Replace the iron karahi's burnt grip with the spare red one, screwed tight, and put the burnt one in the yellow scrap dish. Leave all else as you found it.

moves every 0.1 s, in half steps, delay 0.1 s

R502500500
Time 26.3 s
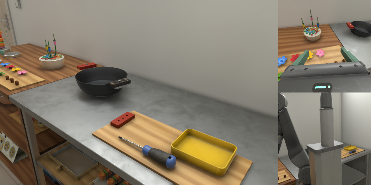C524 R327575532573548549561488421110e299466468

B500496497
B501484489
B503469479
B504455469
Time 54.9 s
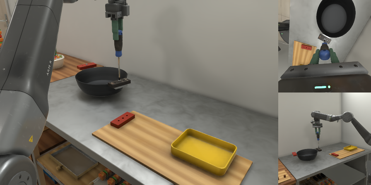C524 R479546475501600500520500598033e453496386

R502502498500392500500
R501502496500390500500
R501502496500390500500
R502502498500392500500
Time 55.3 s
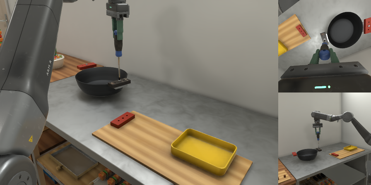C524 R479546474500600500445500583033e453495386

R502502498498392500500
R502502498500390500500
R502502498500390500500
R502502498500392500500
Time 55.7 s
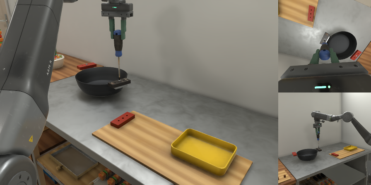C524 R479546474500600500402500520033e453495386

R502502498500392500500
R502502498500392500500
R500502498500390500500
R500502500500390500500
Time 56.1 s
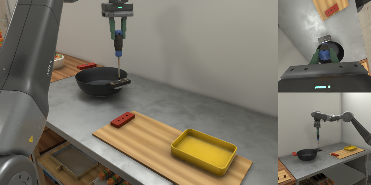C524 R480546474500600500411500454033e453495386

R500502500500392500500
R502502500500392500500
R500502498500390500500
R500502498500390500500
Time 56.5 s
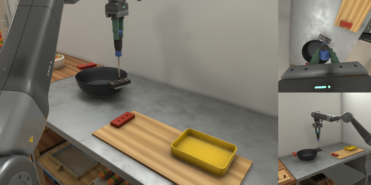C524 R480546475500600500480500402033e453496386

R500502498500392500500
R500502498500392502500
R500502498500390502500
R500502498500390500500
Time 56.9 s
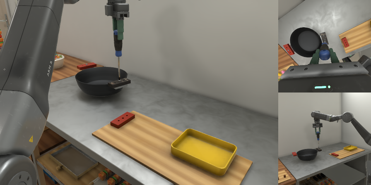C524 R480545475500600500555500416033e453496386

R500502498500398500500
R500496498500436500500
R500490498500482500500
R500488498500538500500
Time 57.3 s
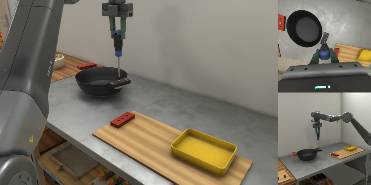C524 R480545475500600500591499459033e453496387

R501492496500582500500
R502498498500602500500
R502498498500606500500
R501498496500606500500
